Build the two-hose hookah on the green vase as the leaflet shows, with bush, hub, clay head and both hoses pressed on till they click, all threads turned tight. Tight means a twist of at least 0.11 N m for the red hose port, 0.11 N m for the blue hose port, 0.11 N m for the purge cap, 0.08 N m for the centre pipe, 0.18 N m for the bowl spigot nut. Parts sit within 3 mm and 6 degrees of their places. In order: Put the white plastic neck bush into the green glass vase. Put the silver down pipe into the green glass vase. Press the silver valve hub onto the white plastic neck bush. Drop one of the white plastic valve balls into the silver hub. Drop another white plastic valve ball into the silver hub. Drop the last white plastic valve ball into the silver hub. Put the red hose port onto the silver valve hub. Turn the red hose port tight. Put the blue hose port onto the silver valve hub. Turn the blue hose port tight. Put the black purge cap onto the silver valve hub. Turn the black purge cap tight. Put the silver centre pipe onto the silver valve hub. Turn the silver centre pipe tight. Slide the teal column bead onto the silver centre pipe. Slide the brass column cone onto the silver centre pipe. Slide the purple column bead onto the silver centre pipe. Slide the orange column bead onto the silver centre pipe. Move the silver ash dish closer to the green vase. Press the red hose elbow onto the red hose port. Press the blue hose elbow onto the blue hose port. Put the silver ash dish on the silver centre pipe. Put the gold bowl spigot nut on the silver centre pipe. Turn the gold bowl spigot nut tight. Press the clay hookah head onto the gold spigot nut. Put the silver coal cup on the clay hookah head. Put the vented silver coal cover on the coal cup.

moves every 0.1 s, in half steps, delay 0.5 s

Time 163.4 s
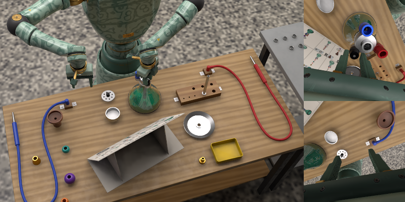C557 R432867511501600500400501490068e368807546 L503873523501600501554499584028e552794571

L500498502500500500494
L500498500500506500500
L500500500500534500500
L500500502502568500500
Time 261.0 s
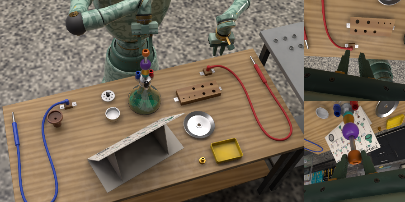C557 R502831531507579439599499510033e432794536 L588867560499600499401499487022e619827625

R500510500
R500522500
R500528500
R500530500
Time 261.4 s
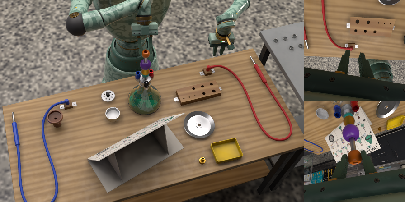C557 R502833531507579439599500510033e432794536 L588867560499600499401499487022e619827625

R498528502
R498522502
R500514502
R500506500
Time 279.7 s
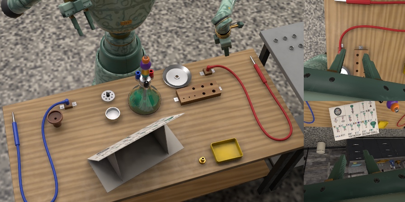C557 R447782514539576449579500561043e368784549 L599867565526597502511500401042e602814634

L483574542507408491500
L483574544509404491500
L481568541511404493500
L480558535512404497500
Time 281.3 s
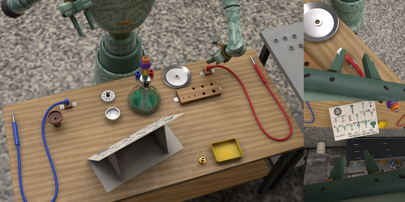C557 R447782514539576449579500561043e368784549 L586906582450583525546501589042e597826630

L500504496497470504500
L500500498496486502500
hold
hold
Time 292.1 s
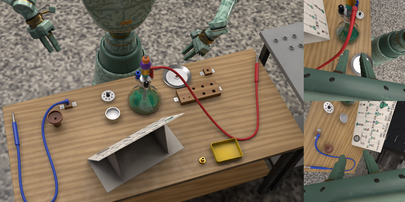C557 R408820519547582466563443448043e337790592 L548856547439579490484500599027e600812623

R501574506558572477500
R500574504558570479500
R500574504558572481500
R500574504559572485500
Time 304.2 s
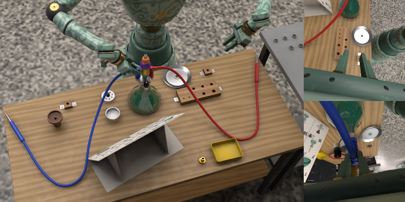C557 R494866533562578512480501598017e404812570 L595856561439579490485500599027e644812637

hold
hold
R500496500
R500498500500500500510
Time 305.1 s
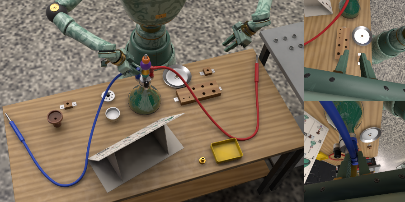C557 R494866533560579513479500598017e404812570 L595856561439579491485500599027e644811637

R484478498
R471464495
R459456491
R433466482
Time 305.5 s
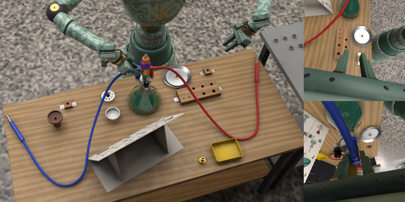C557 R494866533560579513479500598027e404812570 L595856561439579491485500599027e644811637

R412486470
R399510464
R394526460
R405534463
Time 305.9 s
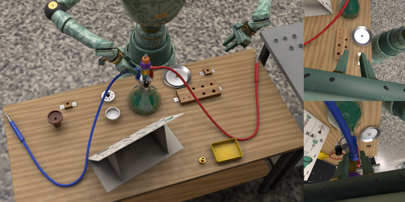C557 R490860532560579512480500598027e400808572 L595856561439579491485500599027e644811637

R422532469
R445526478
R468516488
R487508495
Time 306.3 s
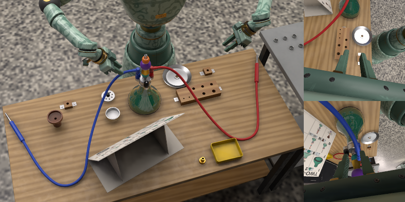C557 R470859525560579512479500598027e395806578 L595856561439579491485500599027e644811637

R496502498
hold
hold
hold
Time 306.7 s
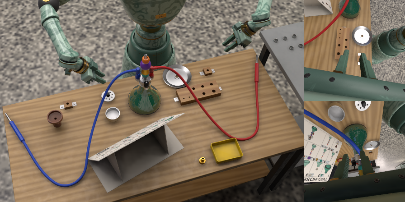C557 R454865518561579512479500598027e396808578 L595856561439579491485500599027e644811637

hold
R500498500502500500500 B500497500
B500488500
B500476501
B500466501
R494502501 B500459501
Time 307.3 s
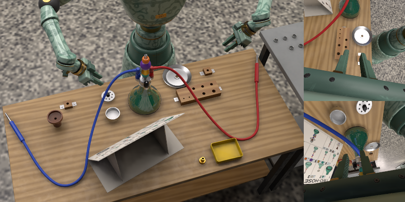C557 R453866518560579512480500598027e396808578 L595856561439579491485500599027e644811637

B500458501
B500461501
B500469501
B500479501
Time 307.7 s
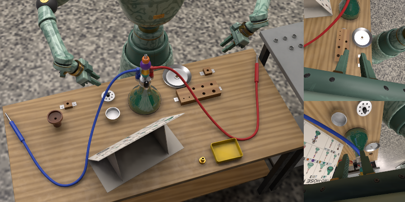C557 R447866515560579513479500598027e387808574 L588856559439579490485500599027e635811634

hold
hold
hold
hold
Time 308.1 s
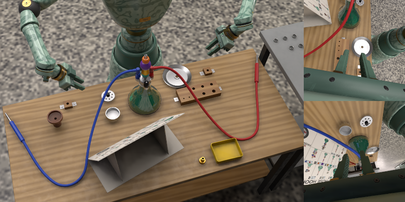C557 R431866510560579513479500598027e374808570 L573856554439579490484500599027e622811630

hold
hold
hold
L496512504498504496523
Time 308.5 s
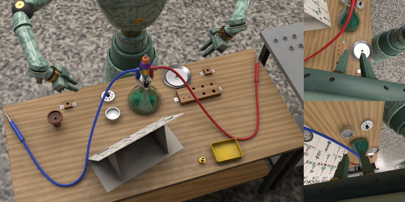C557 R427866509560579513479500598027e369808568 L568856553439579490484500599027e617811629

L487528510495510491500
L476552517490518481500
L467576524487526471500
L459594529486534465500
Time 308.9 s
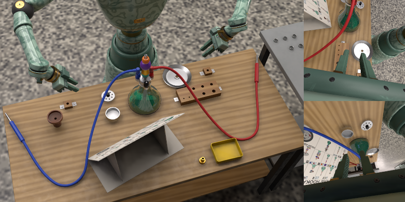C557 R427866509560579513479500598027e369808568 L568856553439579490484500599027e617811629

L454608534485540461500
L454610534487544461500
L456608533492544463500
L458610533494542462500
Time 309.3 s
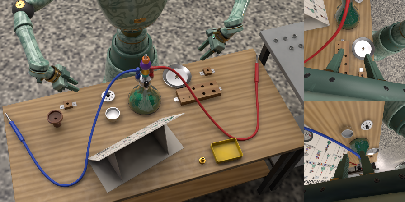C557 R427866509560579513479500598027e369808568 L564865555447584492495507600050e616815629

L459610531496542464500
L467600524499536470500
L476588519501528476500
L487562514500518486500
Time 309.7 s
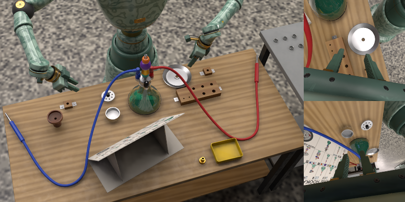C557 R427866509560579513479500598027e369808568 L554889562471596496529513595050e610825622

L495538507499508494500
L498518502500502498500
hold
hold
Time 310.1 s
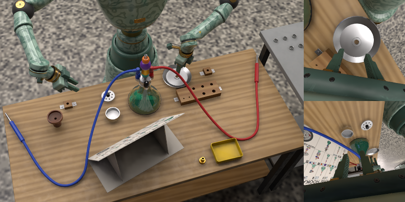C557 R427866509560579513479500598027e369808568 L546913568495600499558503582050e598837615

hold
L500508500
L500520500500500498500
L498526500
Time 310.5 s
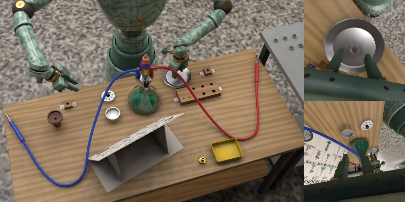C557 R427866509560579513479500598027e369808568 L544920570500600500563500578050e596840614

L498524500
L498516502
L500510500
hold
hold
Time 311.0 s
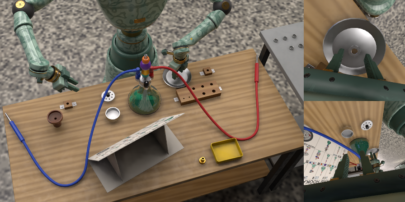C557 R427866509560579513479500598027e369808568 L544923569500600500563500578050e594842614

hold
L502502500500500500460
L502502500500500500460
L502502502502500498460
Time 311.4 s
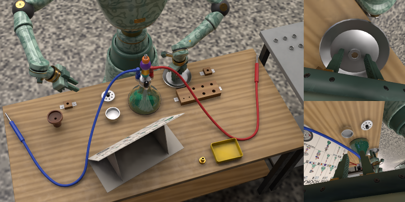C557 R427866509560579513479500598027e369808568 L544926570500600500563500578050e593843615

L500502502502500500490
L500502502500500500490
L500502502500500498490
hold
hold
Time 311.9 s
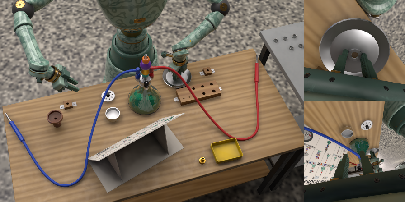C557 R427866509560579513479500598027e369808568 L544926569500600500563500578031e593843615

hold
hold
L500490502
L500472502
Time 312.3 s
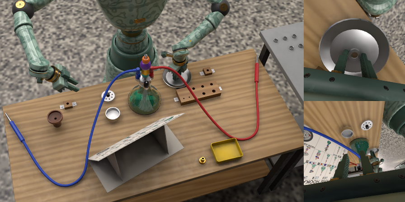C557 R427866509560579513479500598027e369808568 L544926569500600499563500578031e593843615

L500444500
L500420500
L500398500
L500382500
L500374500
L498374500
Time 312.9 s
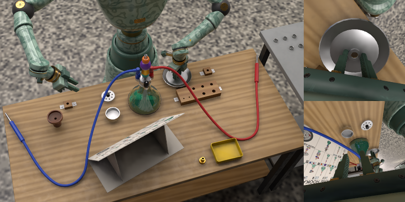C557 R427866509560579513479499598027e369808568 L544922570501600500563500578031e596840614

L496372496
L491372495
L480376486
L467380478
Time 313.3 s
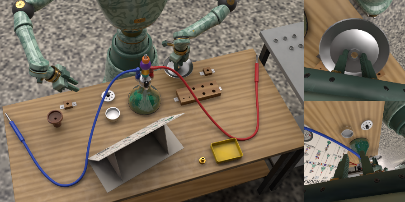C557 R427866509560579513479499598027e369808568 L544899570500600499563500578031e602828612

L452388469500498502500
L441394460
L436398455500500500500
L434404453e436432451
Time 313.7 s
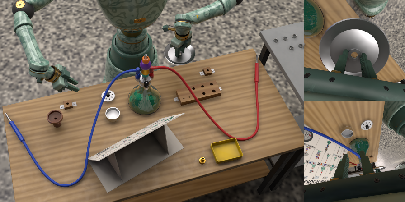C557 R427866509560579513479499598027e369808568 L543871569500600499563500578031e604810605

L436420453e433448457
L444438454e438456467
L460462464e453476477
L475484477
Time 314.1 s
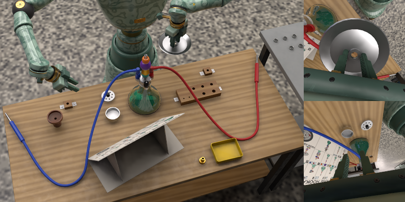C557 R427866509560579513479499598027e369808568 L532847561500600500562500578031e594792593

L489496489
hold
hold
hold
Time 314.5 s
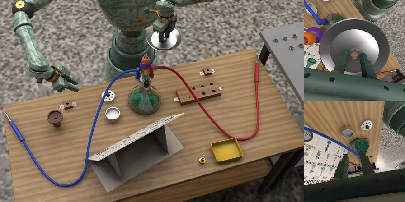C557 R427866509560579513479500598027e369808568 L519831551500600500563499578031e581782586

L493500493
L484500482
L474500469
L467500461
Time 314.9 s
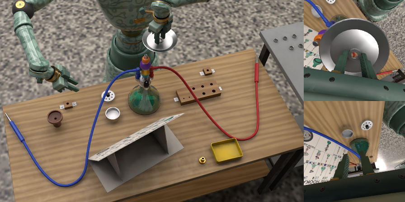C557 R427866509560579513479499598027e369808568 L516830548500600500563500578031e579782585

L465500458498500498500
L465500456
L465500456
L467500459
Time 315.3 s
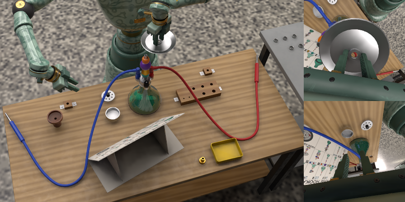C557 R427866509560579513479500598027e369808568 L513830544500600500563500578031e574783582

L474500469
L482502480496500500500
L491504489
L498506498
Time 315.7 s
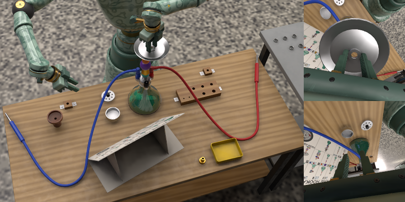C557 R427866509560579513479500598027e369808568 L505831535501600500563499578031e562783578

L502508500
L502508500
L500506502
L500506502e500512498
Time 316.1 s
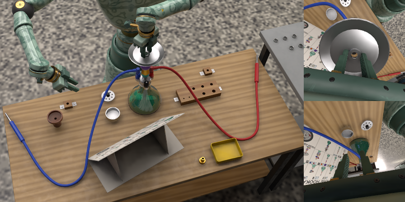C557 R427866509560579513479500598027e369808568 L501832529501600499563500578031e555784577

L500506500
L500504500
hold
hold
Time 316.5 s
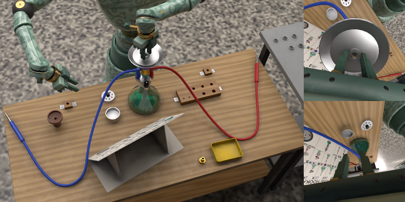C557 R427866509560579513479500598027e369808568 L501833529501600499563501578031e556786577

hold
L502506502
L502512502
L500512500
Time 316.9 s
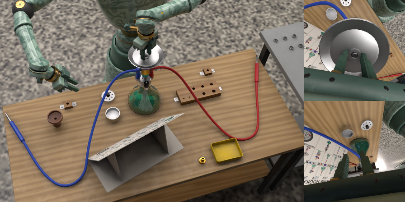C557 R427866509560579513479500598027e369808568 L501835529501600499562500578031e556787577

L500506500
L500502500
hold
hold
L500502500500500500511
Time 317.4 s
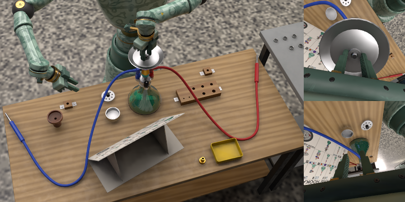C557 R427866509560579513479500598027e369808568 L501837529500600499562501578031e556789577

hold
hold
hold
R506498503 L500494502
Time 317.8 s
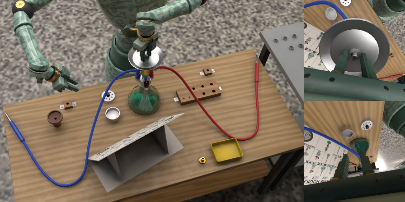C557 R427866509560579513479500598027e369808568 L501837529500600499562500578031e556789577

R517498506 L500482502
R538498512 L510464503492512499500
R563498519 L527446507478530499500
R577498525 L550434514465548496500
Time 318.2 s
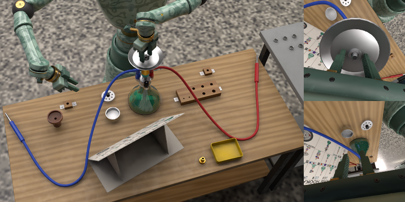C557 R427866509560579513479500598027e369808568 L501837529500600499563500578042e556789577

R584498527 L573430522457560491500e609500534
R569498522 L588432526454564485500e616514545
R546498515 L594436527453562479500e611522554
R523498509 L588442526457554475500e597524557
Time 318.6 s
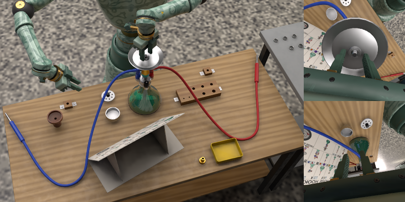C557 R433866511560579513479499598027e370808568 L502832529501600494568504573042e561785578

R508498503 L579450525463546474500e579526555
L561464519471534477500
L542478511482520484500
L521488506491510491500
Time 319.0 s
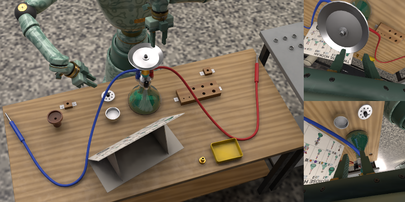C557 R449866516560579514479499598027e372810565 L519816534498592460593516532042e586787588

L506494503
R498500502
hold
hold
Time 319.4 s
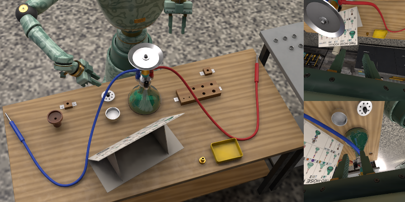C557 R451865516560579514479499598027e373810565 L535806539497578437600503499042e599792598

B501499497
B505498488
B510497476
B515496465
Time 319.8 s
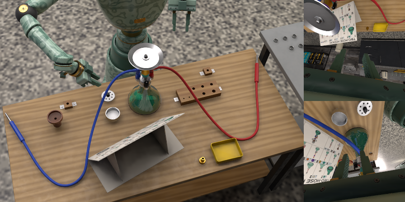C557 R451866517560579514479499598027e373810565 L537805539497576436600500496042e600792599

B519495457
B522494451
B523494447
B522494448
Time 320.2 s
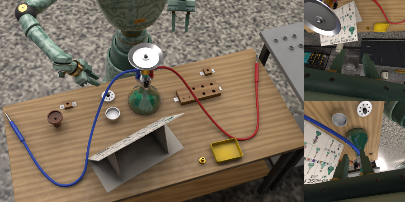C557 R447865516560579512481499598027e369810567 L534805537495576436600500493042e598792592

B520494452
B518495459
B514496468
B509497480
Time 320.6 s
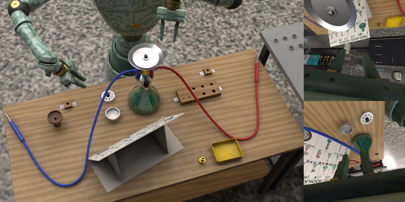C557 R430865513562579503495499600027e359810575 L518805521487577437598500480042e589792566

B504499491
B504500492
B508501483
B513501471
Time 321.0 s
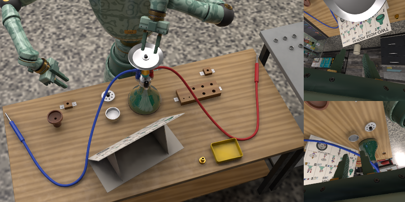C557 R411866513562579495509499600027e351810583 L500805509478577440594500466042e578792545

B517501461
B520501455
B522501451
B523501449
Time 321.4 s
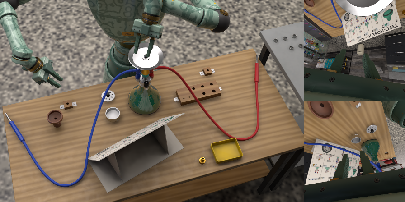C557 R407865513561579492513500599027e349810586 L495805506476576440593500463042e574792539

B522501451
B520501456
B517501463
B512500473
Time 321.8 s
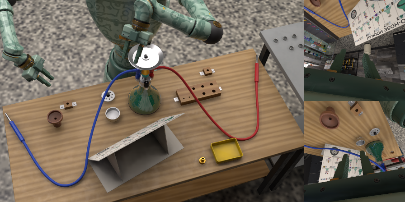C557 R393866515560579485525499597027e344810595 L480805497468577444587500451042e561792518

B507500485
hold
hold
hold
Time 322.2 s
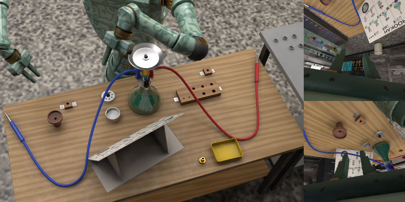C557 R378866519557579476539499592027e341810605 L461806489461577449579500439042e546792499

hold
hold
R500504500 L500504500e506494500
R501516501e500522500 L500516500e516480502
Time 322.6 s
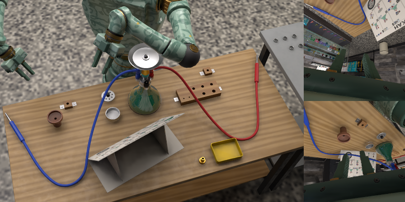C557 R374866521556579474543499590027e341810607 L456805487459577451577500436042e542792496

R501532501e500542500 L500532500e520480500
R500546500e499550499 L501544499e518494499
R499550499e497550497 L501550499e514506497
R500544500500500500500e496548499 L501546499503500500500e509510497
